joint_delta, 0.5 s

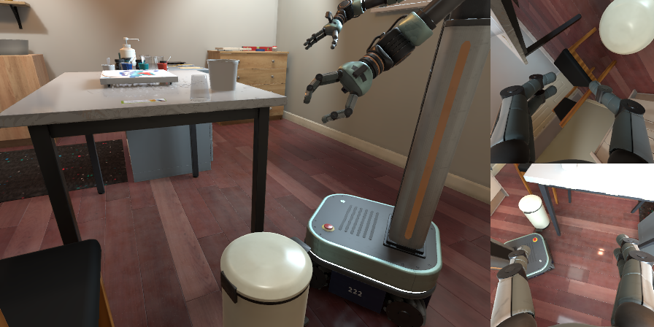R joints -16 46 90 96 -64 0, 399 -327 908, 26 69 -67, 94 -33 3, 126, tips 0 -75 146, 12 74 147, -12 74 147. L joints -48 -1 90 -93 -37 87, 168 375 763, 55 60 -58, -76 7 -64, 49, tips 0 35 145, 12 -32 146, -12 -32 146. Torso joints 841. Camera -26 1046 896, 47 -79 -39, -86 -52 2

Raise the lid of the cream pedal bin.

L583481287358435897499t500499500i500499500m500499500
